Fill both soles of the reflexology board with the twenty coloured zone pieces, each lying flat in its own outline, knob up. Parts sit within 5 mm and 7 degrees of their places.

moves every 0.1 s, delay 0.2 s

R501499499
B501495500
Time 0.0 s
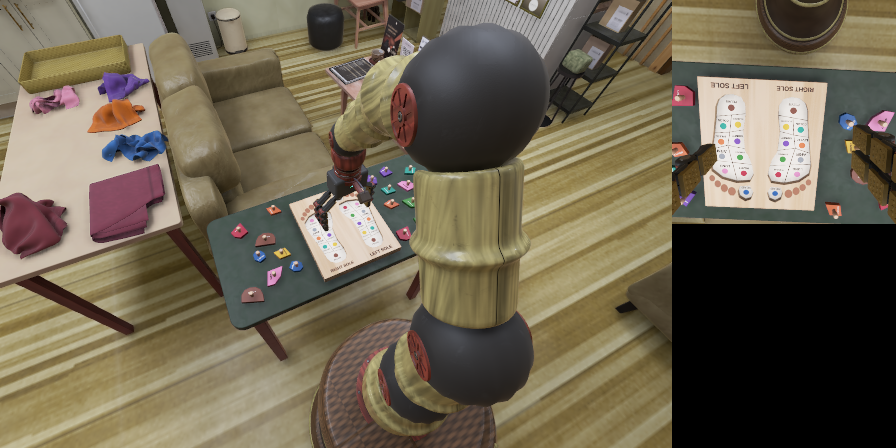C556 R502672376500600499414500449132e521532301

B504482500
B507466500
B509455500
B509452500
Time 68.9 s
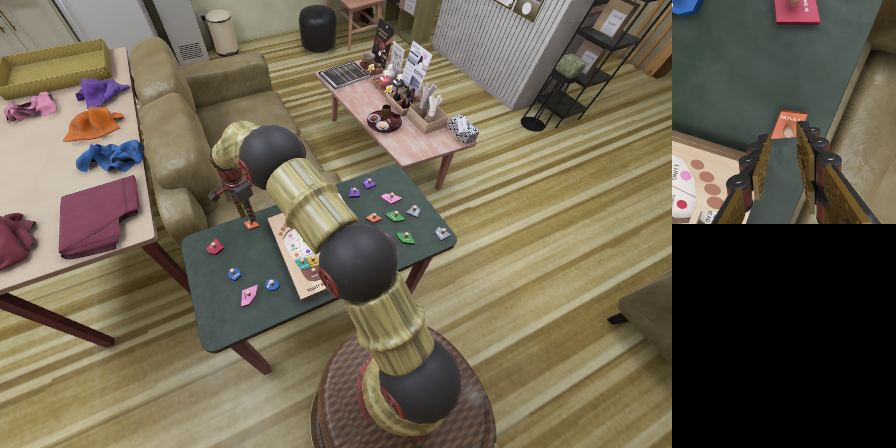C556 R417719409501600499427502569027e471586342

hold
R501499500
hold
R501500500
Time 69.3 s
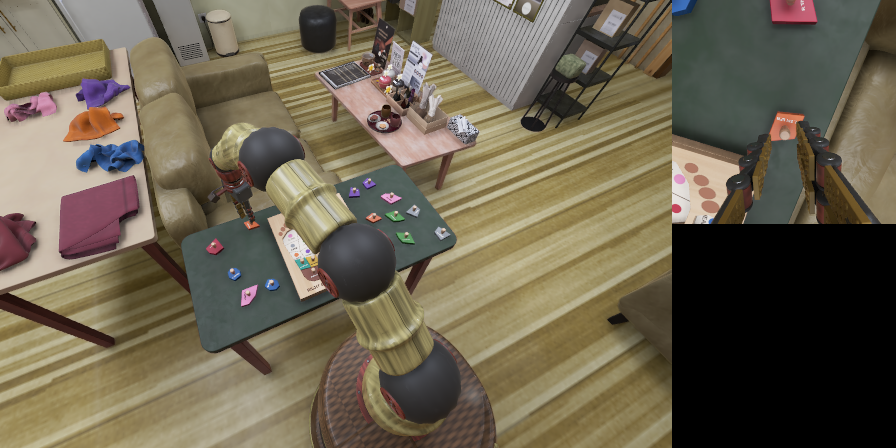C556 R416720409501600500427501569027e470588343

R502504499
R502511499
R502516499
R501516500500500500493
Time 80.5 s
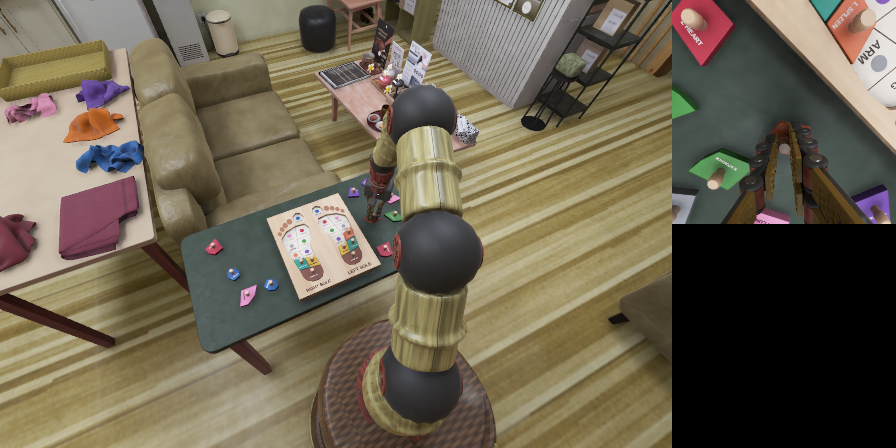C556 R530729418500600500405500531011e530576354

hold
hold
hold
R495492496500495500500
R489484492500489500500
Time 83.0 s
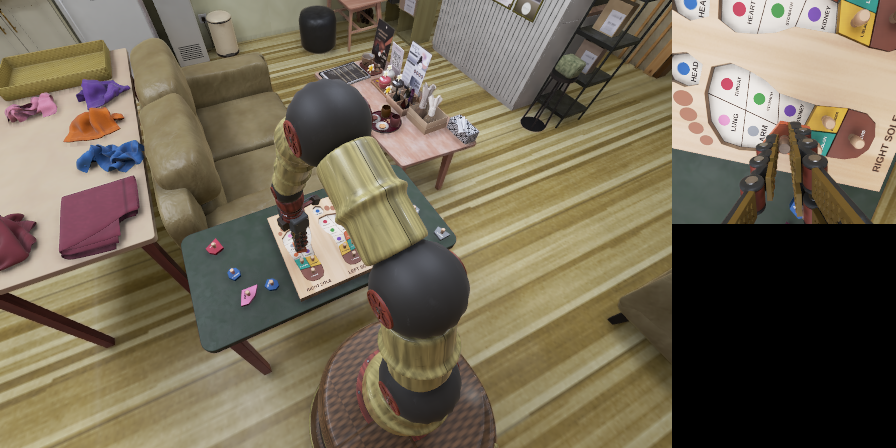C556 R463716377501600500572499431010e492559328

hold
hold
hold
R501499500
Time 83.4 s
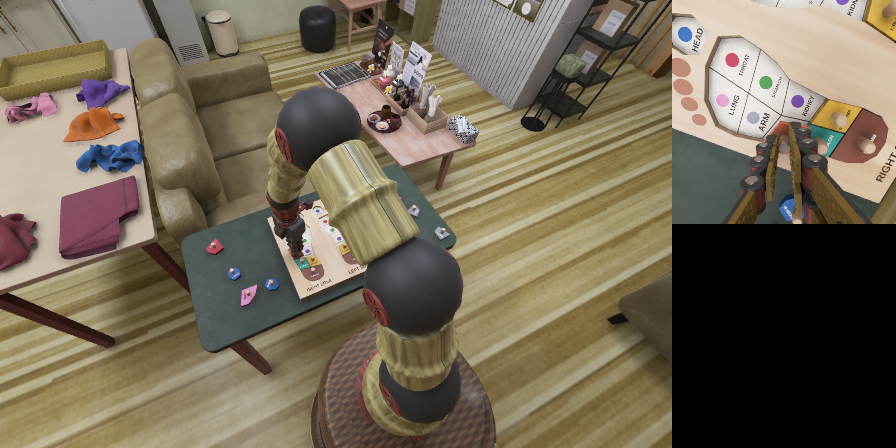C556 R461720376500600499577499436010e491561329

hold
R503499501
hold
R502499500
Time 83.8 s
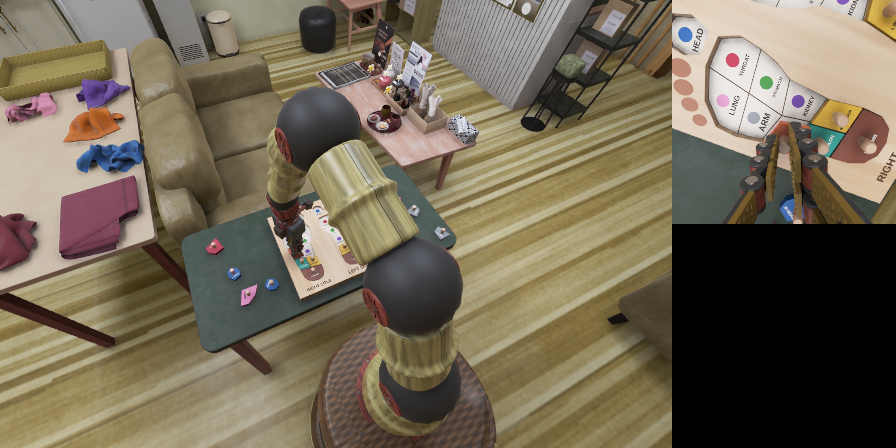C556 R461720376500600500577500436010e491561329

hold
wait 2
R501499499
R502501499
R502503499
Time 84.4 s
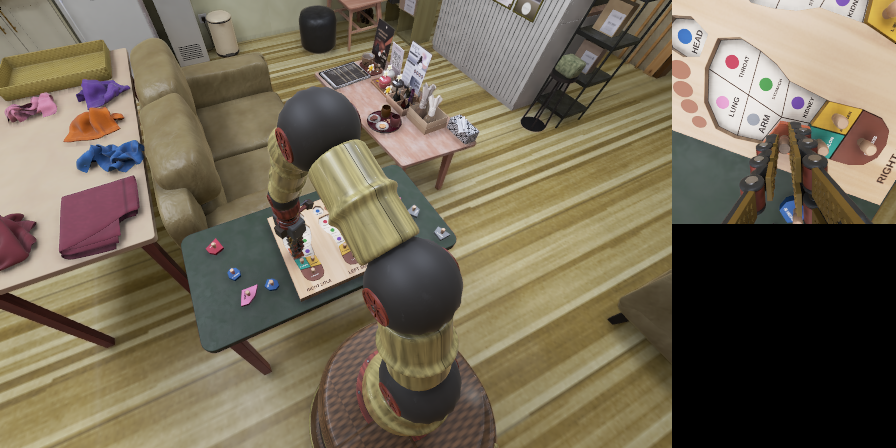C556 R461720376500600500577500436010e491561329

R502503500
R501503500
R501504499
R501504498
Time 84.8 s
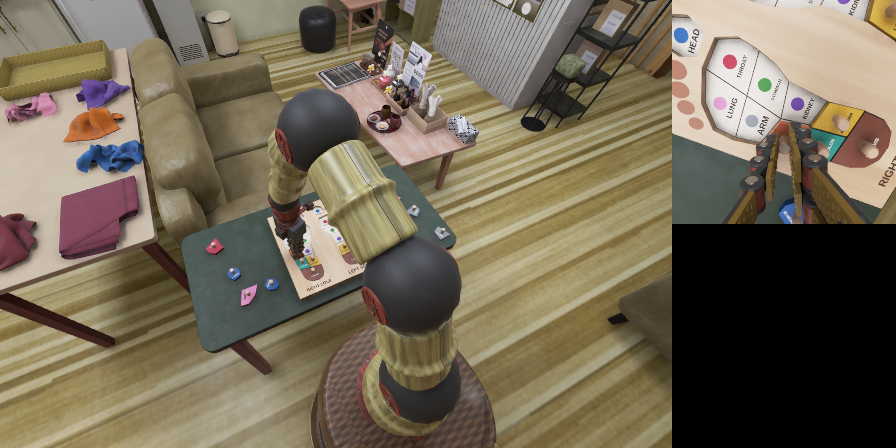C556 R461722376500600500577500436010e490563330

R501503498
R501501499
R501500500500500500510
R501499500
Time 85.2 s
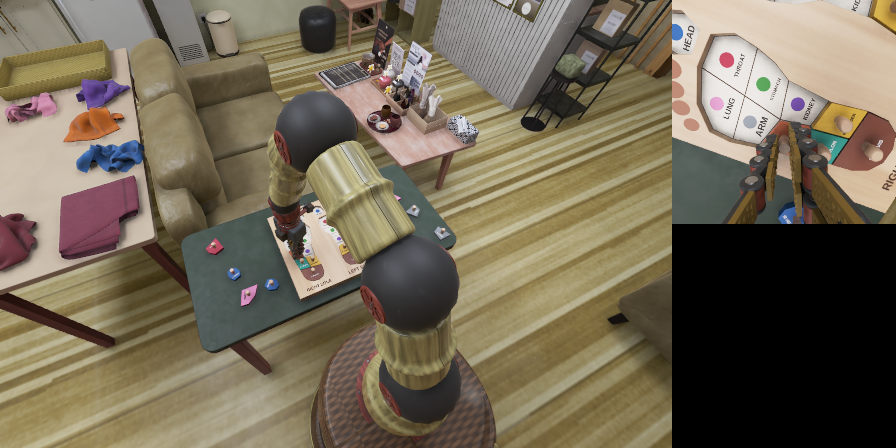C556 R461724376500600500577499436010e490564331

hold
hold
hold
hold
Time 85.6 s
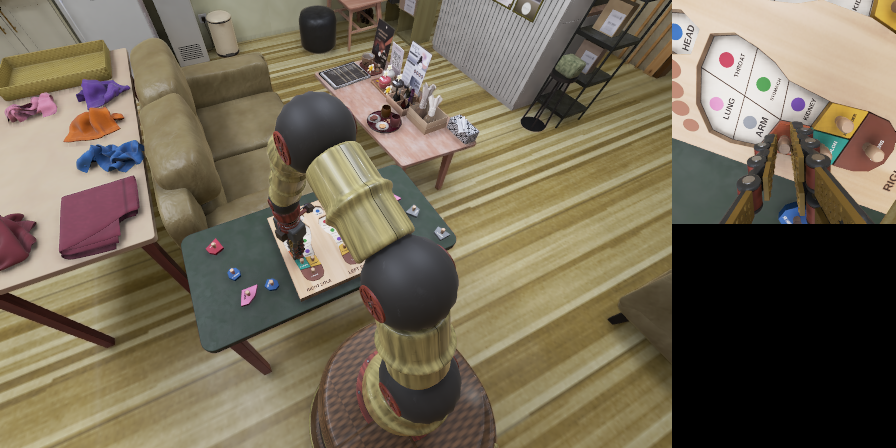C556 R461724376500600499577499436021e490564331

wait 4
R501498499
hold
hold
hold
R502492500
R502485500
R505479505
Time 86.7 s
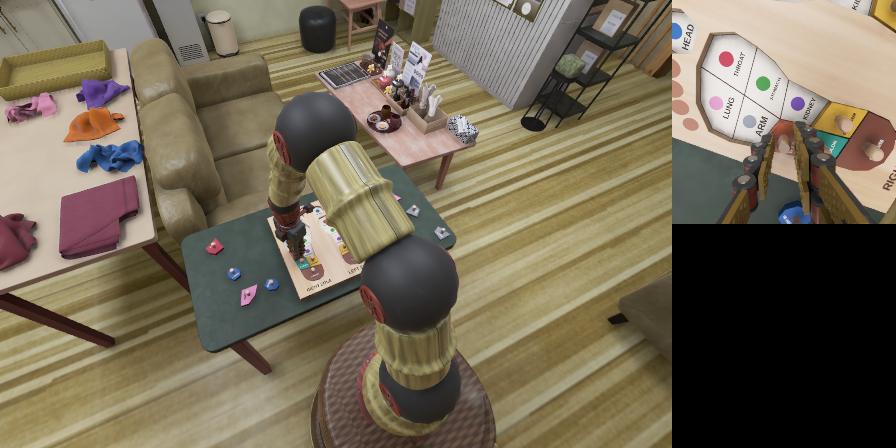C556 R461724376500600499577499436020e490564331

R510478511500500500507
R518483524
R526491534
R531498542
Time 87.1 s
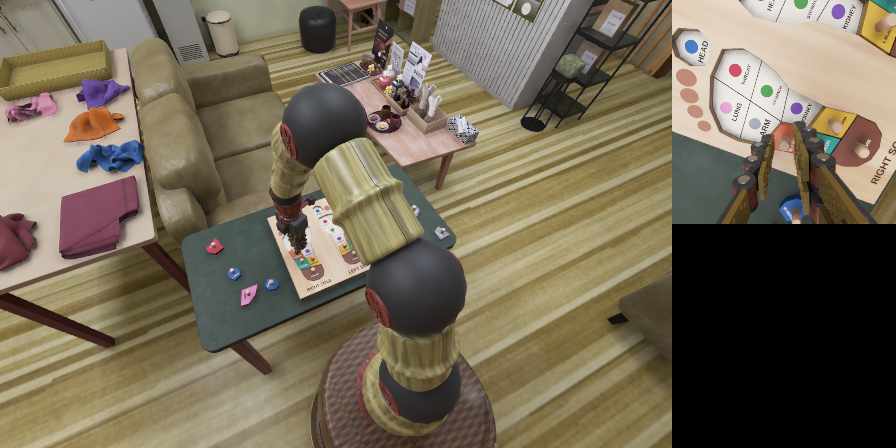C556 R464716379500600500577500436020e493559329

R534499546
R535498546
R535498546
R535498546
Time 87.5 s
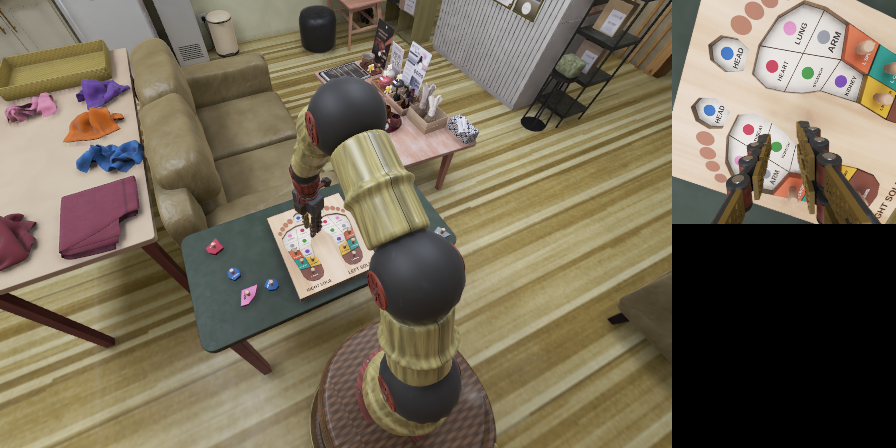C556 R478715399500600499577499436027e502563339

R535499546
R534498547
R534498546
R534498546
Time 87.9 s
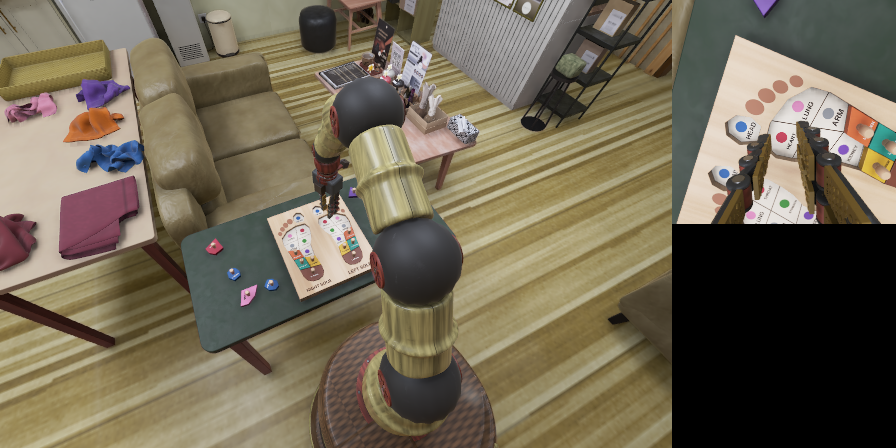C556 R490715416500600499577499436027e508568346

R534499545
R532501544
R530503541
R523506532
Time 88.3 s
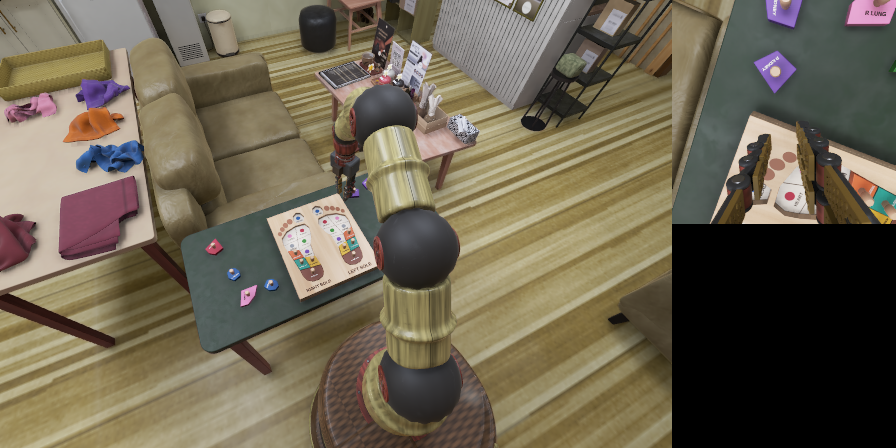C556 R505716438500600499577499436027e517579358

R516507521
R508506510
R502504503
hold
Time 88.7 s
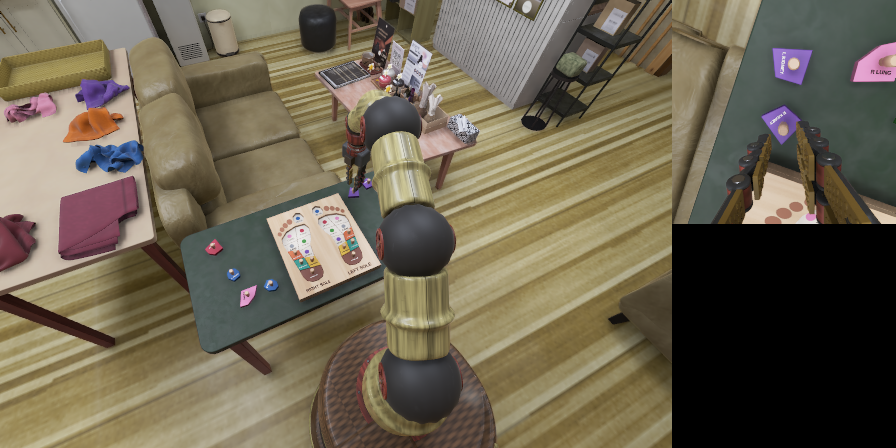C556 R512719448500600498577499436027e520587363

R499499498
hold
hold
hold
hold
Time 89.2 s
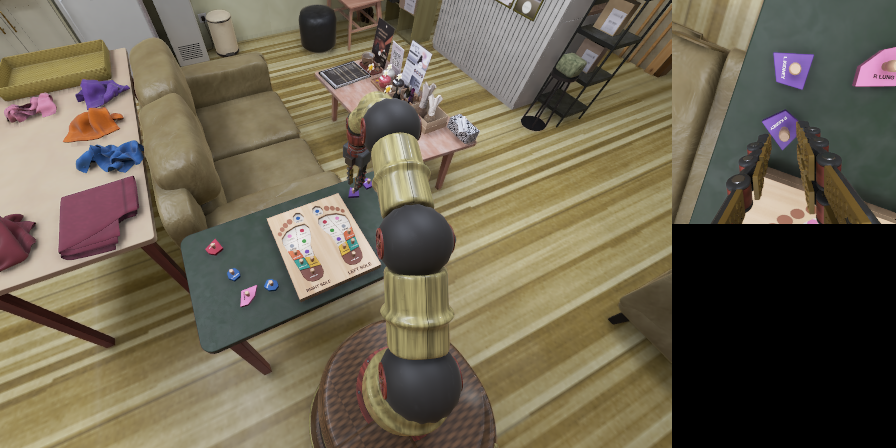C556 R513720449500600499577500436027e521588364

R498498497
hold
hold
hold
R500505499
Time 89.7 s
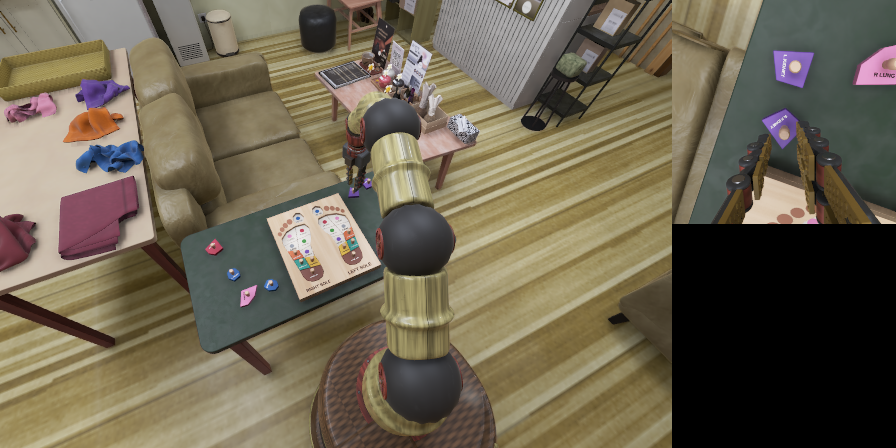C556 R512720449500600499577499436027e520588364

R500512499
R500516498
R500515499500500500493
R500511498
R500508498
